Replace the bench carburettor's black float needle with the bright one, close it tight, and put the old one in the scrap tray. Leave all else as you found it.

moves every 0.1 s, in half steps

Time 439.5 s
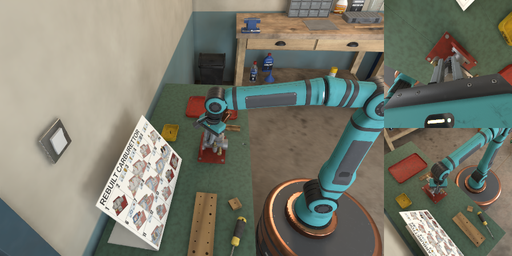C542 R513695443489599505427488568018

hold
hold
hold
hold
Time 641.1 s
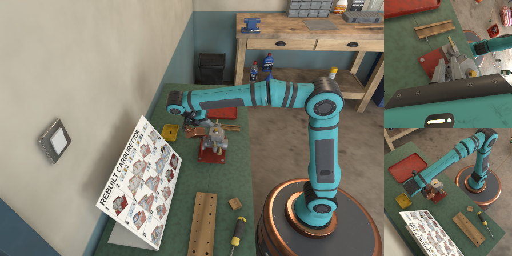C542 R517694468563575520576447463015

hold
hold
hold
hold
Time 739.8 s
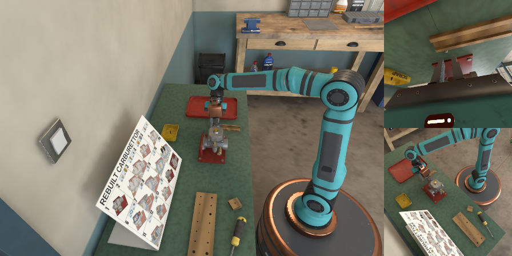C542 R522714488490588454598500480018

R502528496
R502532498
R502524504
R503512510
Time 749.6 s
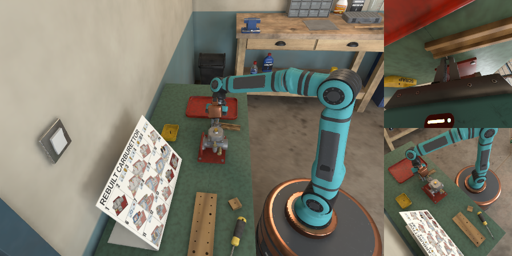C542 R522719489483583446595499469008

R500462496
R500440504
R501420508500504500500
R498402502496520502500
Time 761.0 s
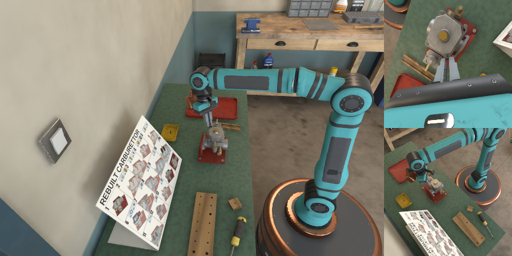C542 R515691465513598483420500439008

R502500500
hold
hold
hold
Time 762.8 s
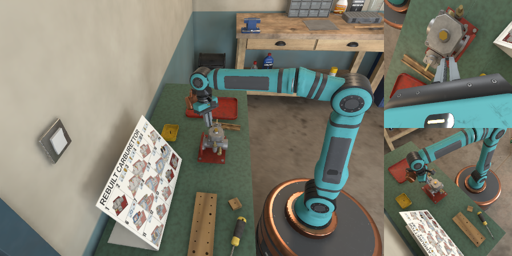C542 R515691465513598483421500439008

R502508500504500504500
R502508500504500504500
R502508500504500504500
R502508500504500504500
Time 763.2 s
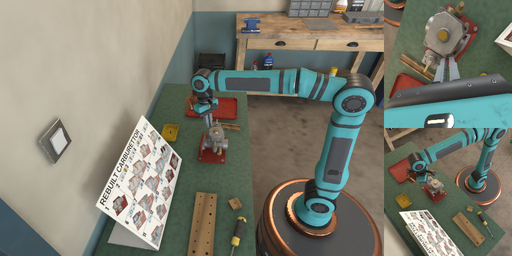C542 R515693466511598485421500439008

hold
hold
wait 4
R502500500
R502502500
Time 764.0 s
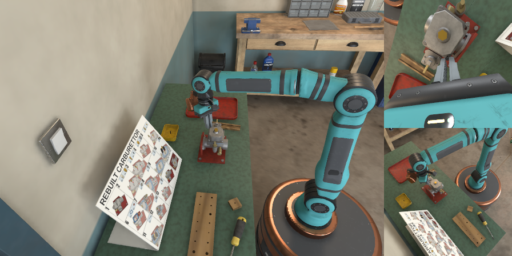C542 R515694466510599487421500439008

R502504498
R502504498
hold
R502502500502500502500
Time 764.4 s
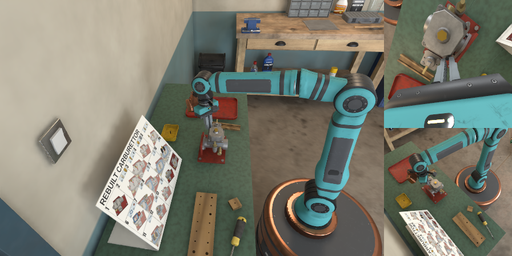C542 R515695465510599487421500439008

R502502500
R502504500
hold
R500502500
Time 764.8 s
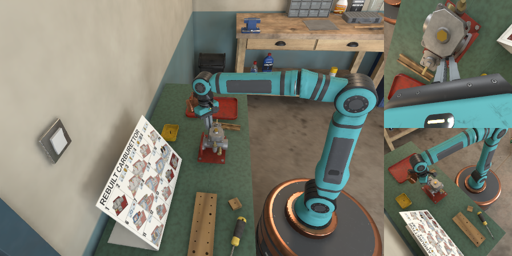C542 R515695465509599488421500439008

R502502500502500502500
hold
R502502500
hold
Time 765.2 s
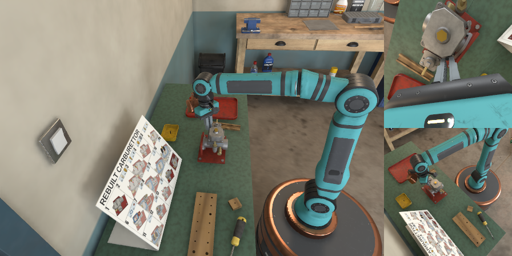C542 R515696466509599489421500439008

hold
hold
hold
hold
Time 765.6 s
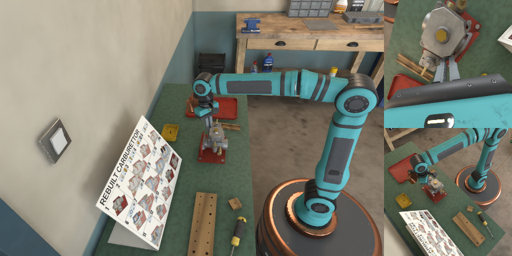C542 R515696466509599489421500439008

hold
hold
hold
hold
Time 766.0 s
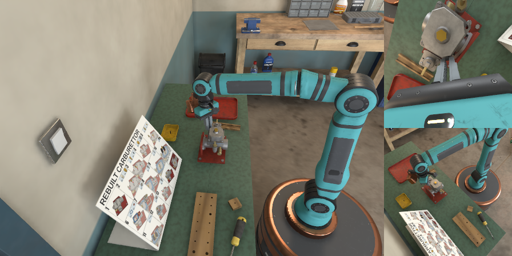C542 R515697466509599489421500439008

hold
hold
hold
hold
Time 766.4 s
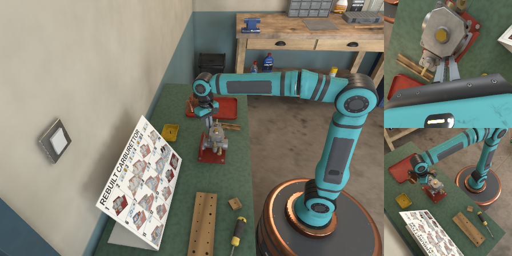C542 R515696466509599489421500439008

hold
hold
hold
hold
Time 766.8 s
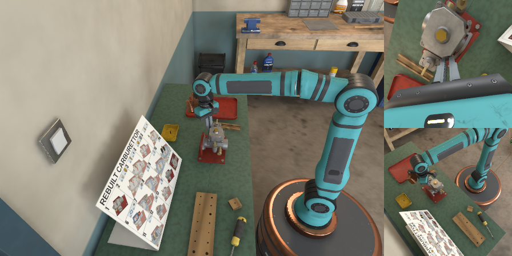C542 R515696466509599489421500439008

hold
hold
hold
hold
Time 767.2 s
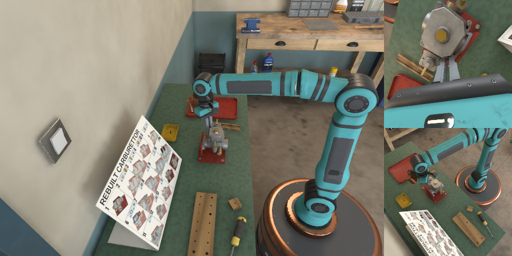C542 R515696466509599489421500439008

hold
hold
hold
hold
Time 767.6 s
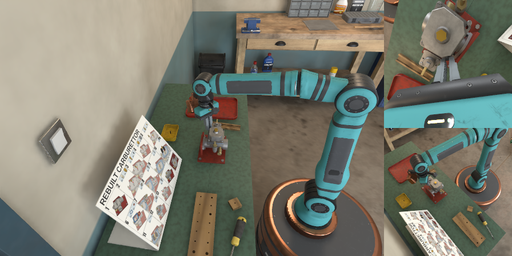C542 R515696466509599489421500439008

hold
hold
hold
hold
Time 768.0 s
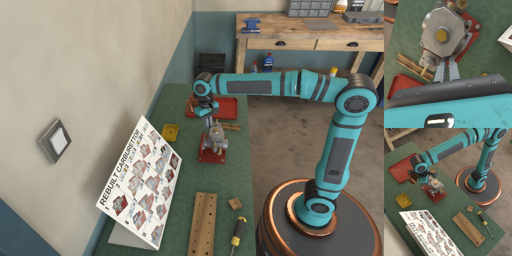C542 R515696466509599489421500439008

hold
hold
hold
hold
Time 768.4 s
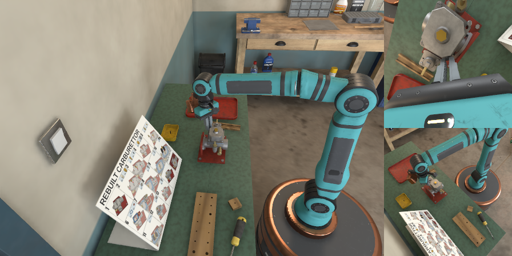C542 R515696466509599489421500439008

hold
hold
hold
hold
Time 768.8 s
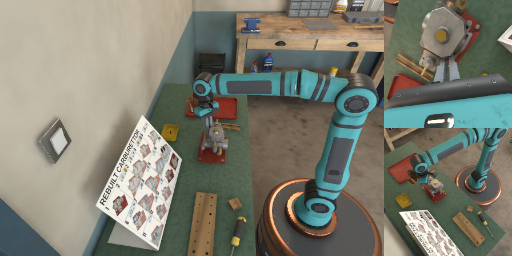C542 R515696466509599489421500439008

hold
hold
hold
hold
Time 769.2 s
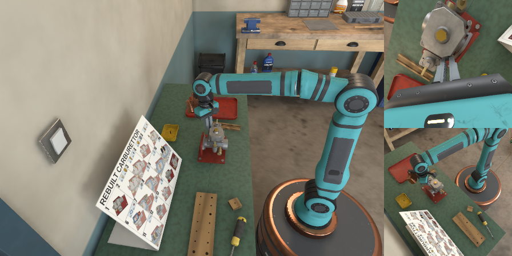C542 R515696466509599489421500439008

hold
hold
hold
hold
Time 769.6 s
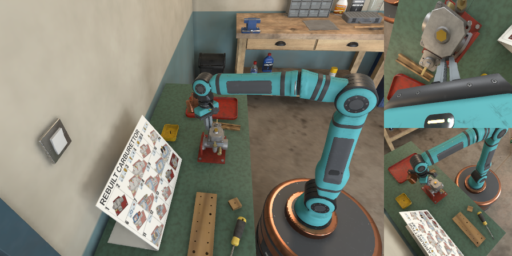C542 R515696466509599489421500439008

hold
hold
hold
hold
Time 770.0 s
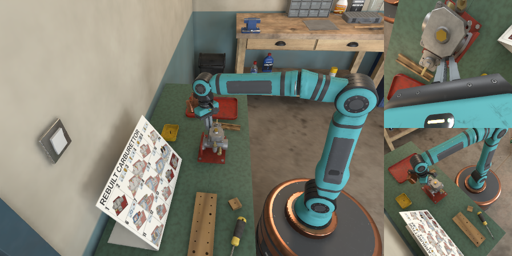C542 R515696466509599489421500439008

hold
hold
hold
hold
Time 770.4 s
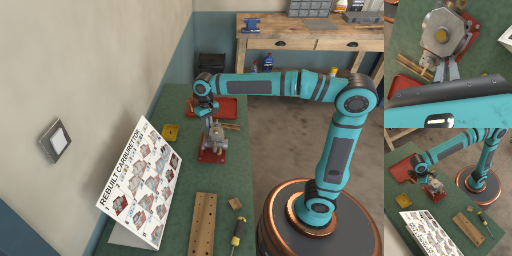C542 R515696466509599489421500439008

hold
hold
hold
hold
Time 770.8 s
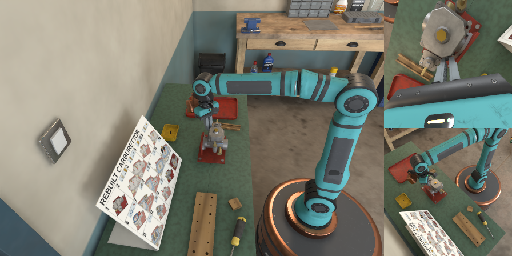C542 R515696466509599489421500439008

R502498498500500500506
hold
hold
R502498500
